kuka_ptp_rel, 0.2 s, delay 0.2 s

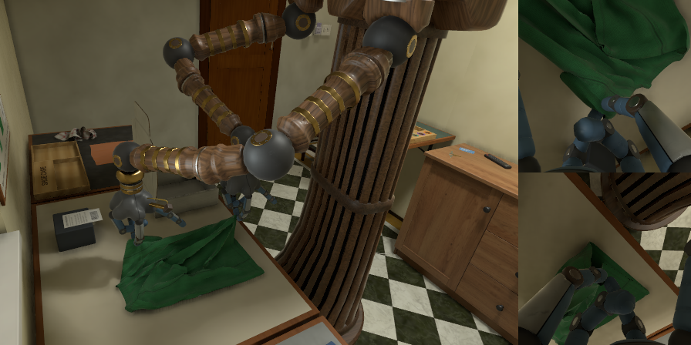R joints 12 76 -126 116 59 -66 17, 384 52 876, 0 0 -100, -14 99 0, 0, tips 0 -8 178, 146 0 157, 0 11 179, 26 0 113. L joints 26 62 -97 74 64 -76 -28, 721 77 861, 0 0 -100, -14 99 0, 1, tips 0 7 176, 146 0 157, 0 -14 180, 26 0 113. Torso joints 504. Base. Camera 759 968 1568, -38 -80 -47, -92 38 9

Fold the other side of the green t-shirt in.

R: PTP_REL {A1 -1.67, A2 -0.62, A3 1.00, A4 -1.36, A5 0.55, A6 -0.46, A7 0.11}
L: PTP_REL {A1 1.49, A2 0.05, A3 -0.67, A4 0.90, A5 -0.05, A6 0.18, A7 -0.38}
L: GRIP(0.0)
